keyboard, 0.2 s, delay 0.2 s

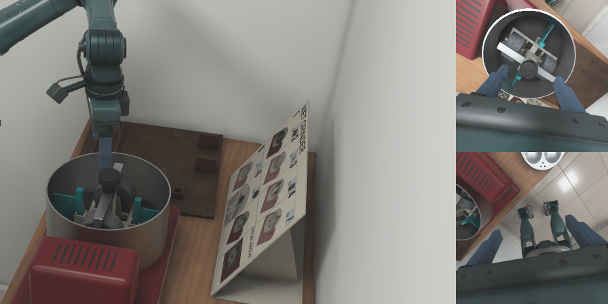R -320 738 904, -1 100 -1, -59 -1 -81, 110. L -133 824 1125, 0 100 0, -25 0 97, 80. Base. Camera 1907, 7 58 81, 99 -12 0

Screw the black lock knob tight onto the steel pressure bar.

L> a1
